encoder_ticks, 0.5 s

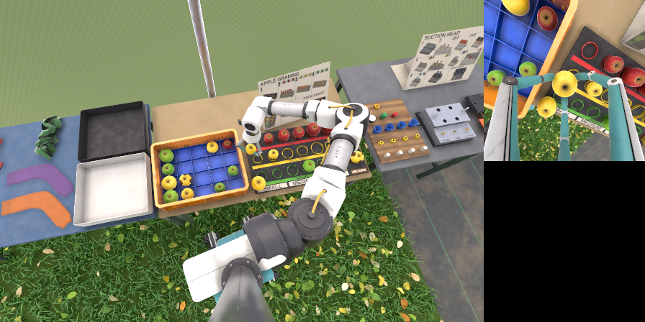R joints 78 57 -104 98 -101 67 -33, 462 -258 152, 0 0 -100, -21 -98 0, 47, tips 0 -29 198, 26 16 199, -26 15 199. Torso joints 494. Base. Camera 28 -31 1253, 33 -14 -93, -39 -92 0
2937,2696,866,3169,898,2814,1670,47,0,-29,198,26,16,199,-26,15,199,494,0,0,2048

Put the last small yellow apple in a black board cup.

2843,2704,847,3092,863,2711,1615,32,0,-5,190,-6,-5,186,7,-4,186,494,0,0,2048
